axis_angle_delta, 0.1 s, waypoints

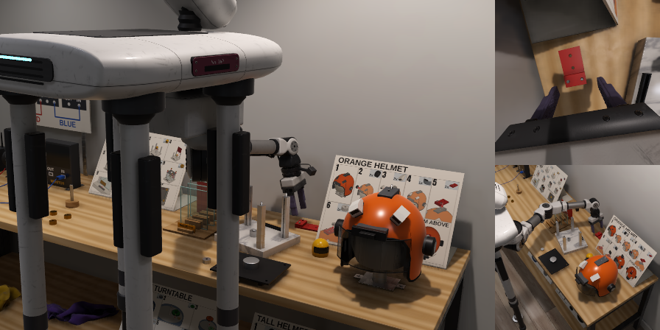R 897 118 66, 4 -24 -97, -99 -16 0, 72. Base. Camera -840 -854 752, 80 55 -26, 57 -82 2

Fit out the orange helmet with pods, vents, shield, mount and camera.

position: 0.8 -0.9 -3.9; rotation: 0.26 -0.03 0.96 0.3
base: -0.1 0.0 0.0
